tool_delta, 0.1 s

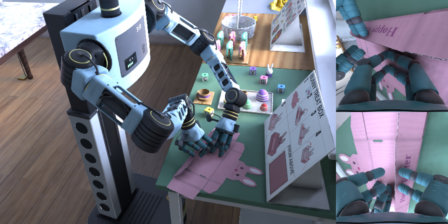R 62 881 889, 31 93 -21, -77 37 52, 23, tips 19 -20 109, 19 19 108, -19 20 109, -19 -20 109. L 129 899 924, -38 72 -58, 41 69 60, 0, tips 19 -3 127, 19 -11 132, -19 -10 132, -19 -3 126. Base. Camera 1648, -4 60 80, 100 7 0

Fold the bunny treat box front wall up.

R500498505500500500500t500501500i500500500m500498499r500500500 L502504508502500500501t500485490i500539474m500539472r500476481 B500500500
